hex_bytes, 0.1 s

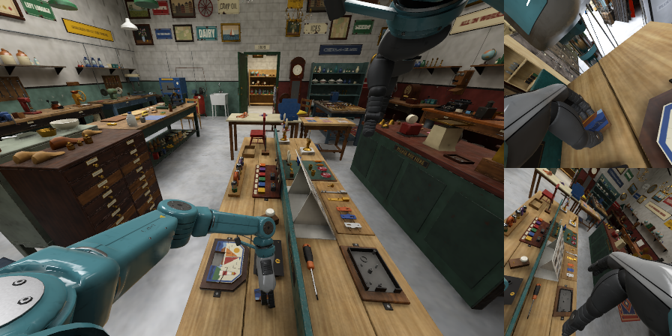R 209 74 313, 0 100 0, 55 0 84, 96, tips 15 -12 123, 21 106 124, 4 106 125. L 39 644 324, 0 100 1, -19 -1 98, 33, tips 15 -20 124, 21 -66 126, 4 -70 125. Base. Camera 663, 0 47 88, 100 0 0

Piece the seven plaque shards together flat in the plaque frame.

80080080080080080000080080080080080080080080080081582079A8007FF7E3CF6800800800800800800800800800800800800
